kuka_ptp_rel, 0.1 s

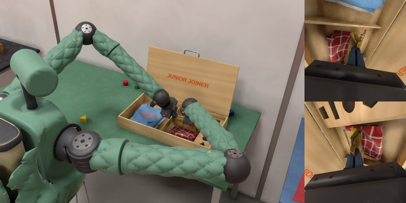R joints 103 73 -111 120 69 -51 -40, 742 -382 117, 52 19 -83, -84 -3 -54, 3. L joints 117 -5 -124 98 74 -50 22, 739 -286 117, 53 -15 -83, 84 3 53, 3. Torso joints 601. Base. Camera -533 -919 1172, 70 43 -56, 52 -85 0

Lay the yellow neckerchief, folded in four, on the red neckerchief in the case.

R: PTP_REL {A1 -0.19, A2 0.04, A3 -0.89, A4 0.28, A5 -0.11, A6 -0.05, A7 0.21}
R: GRIP(3.3)
L: PTP_REL {A1 -0.74, A2 -0.26, A3 -0.23, A4 0.17, A5 0.05, A6 0.11, A7 0.26}
L: GRIP(3.3)
SET_torso({t1 4.4})
